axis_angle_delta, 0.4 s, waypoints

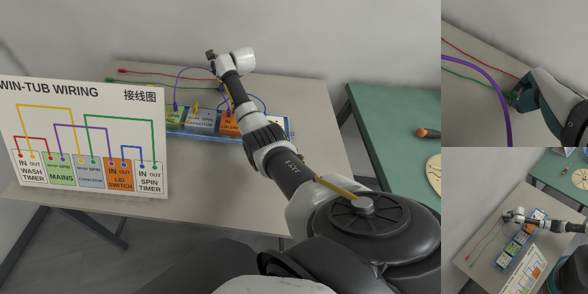R 666 -469 15, 17 21 -96, 78 -63 0, 2, tips 15 34 124, 16 58 126, 7 44 69, -10 40 61, -21 40 55. Base. Camera 84 -48 557, 48 -36 -80, -56 -83 3

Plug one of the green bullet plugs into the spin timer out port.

position: -0.1 -0.3 1.6; gripper: 0.0; thumb: 0.0 0.4 -0.1; index: 0.1 -0.5 -0.2; middle: 0.0 0.0 -0.2; ring: 0.0 0.1 -0.1; little: 0.0 0.1 -0.1
base: 0.0 0.0 0.0
